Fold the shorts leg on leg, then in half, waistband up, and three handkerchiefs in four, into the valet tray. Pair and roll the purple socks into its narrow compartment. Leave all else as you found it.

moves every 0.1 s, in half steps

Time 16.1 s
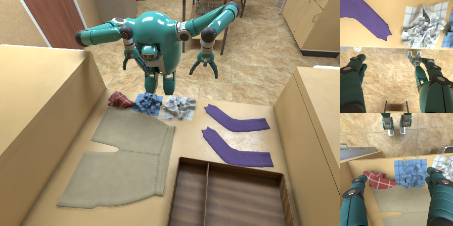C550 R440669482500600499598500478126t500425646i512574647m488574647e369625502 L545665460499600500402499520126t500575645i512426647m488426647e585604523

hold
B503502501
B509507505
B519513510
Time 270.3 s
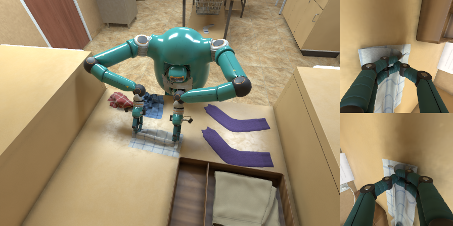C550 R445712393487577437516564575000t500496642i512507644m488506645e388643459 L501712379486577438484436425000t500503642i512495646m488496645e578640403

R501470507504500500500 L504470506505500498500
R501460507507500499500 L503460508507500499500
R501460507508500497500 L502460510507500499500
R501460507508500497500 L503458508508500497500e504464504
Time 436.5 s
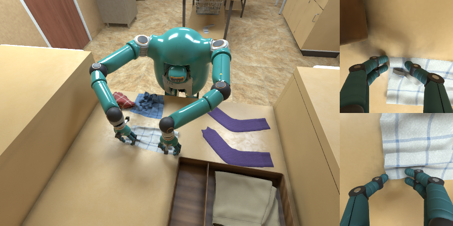C550 R433716380503600499598496479035t500473645i512526646m488526646e400644447 L493717364501600499402501521035t500527645i512474646m488474647e556647403

R500504500 L500506500
R500508500 L500508500
R500508500 L500510500
R502510501t500499500
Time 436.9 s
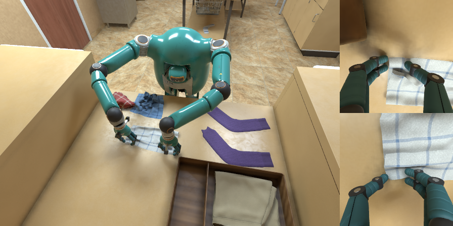C550 R433717380503600498598497479035t500474645i512526646m488526646e400644447 L493717364500600499402500521035t500526645i512474646m488474647e556647403

Lt500501501
Lt500502501
R500508500
Rt500498501
R500506500t500502500i500498500m500498500
Rt500506499i500496499m500496499 L503508499t500503501
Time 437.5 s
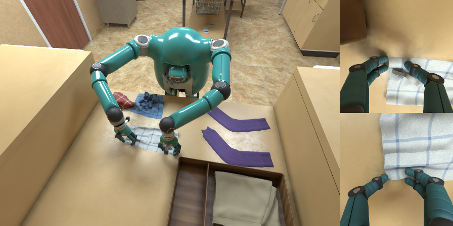C550 R433717380503600498598497479035t500473645i512526646m488526646e400645446 L493717364500600499402500521035t500526645i512474646m488474646e556647403

Ri500495499m500495499
Ri500497500m500497500
Rt500496501i500503501m500503501
Rt500494502
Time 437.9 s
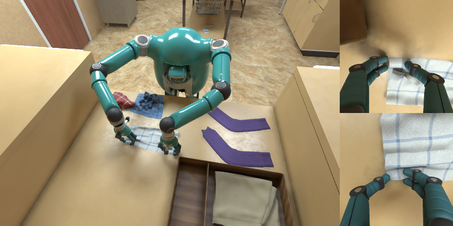C550 R433717380503600499598497479028t500477644i512522646m488522646e400645446 L493717364500600499402500521035t500526645i512474646m488474646e557647403

Rt500493502 Lt500503501
R500506500501500498500 Lt500503502
R500508500502500496500t500497501i500499500m500499500 Lt500500501i500502500m500502500
Rt500502500i500497500m500497500 L498510499502500496500t500497500
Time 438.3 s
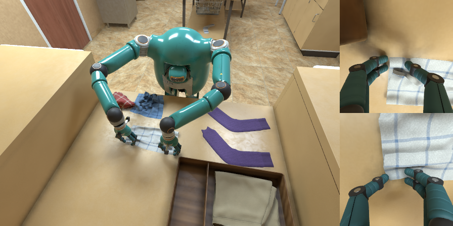C550 R434717379504600499598496479033t500475645i512525646m488525646e400645446 L493717364500600499402500521035t500527646i512474646m488475646e557647403

R500508500t500508498i500493498m500493498 L497510501t500491498i500507499m500507499
R503510499t500515496i500488497m500488497 L497510501t500499500i500500501m500500501
R507508499t500520493i500486495m500486495 L498510499t500493499i500505499m500505499
R507506499t500515495i500489497m500489497 L498508499499500497500t500486495i500511496m500512496
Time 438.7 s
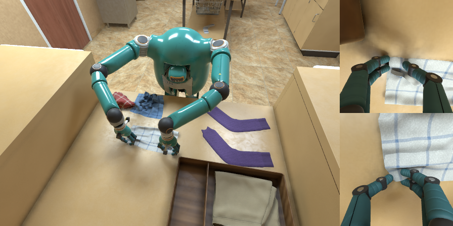C550 R434717379504600499598496479015t500485642i512517644m488517644e400645446 L492717364501600500402501521026t500522644i512478646m488478646e555647403

R505502498499500497500t500506499i500495499m500494499 L498508499499500497500t500479492i500517494m500518494
R503504499t500499502i500499501m500499501 L497506501499500497500t500482493i500515495m500515495
R503506499t500497503i500500502m500500502 L495504502i500511497m500510497
R504508500 L495504502t500495499i500506499m500506499
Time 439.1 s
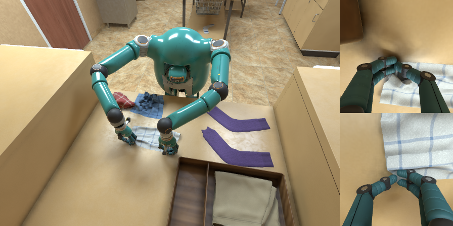C550 R435718379505600499598494479000t500493640i512509642m488509643e400646446 L492718364502600499402502521000t500504638i512493642m488492642e554648404

R504510500501500498500t500499501 L496508500501500498500t500498501i500503501m500505500
R504512500t500503500i500498501m500498500 L496512500
R506512501t500504499i500498500m500497499 Lt500497500i500504499m500506499
R507510499t500509497i500494499m500493498 L495514502501500498500t500496499i500506499m500507498
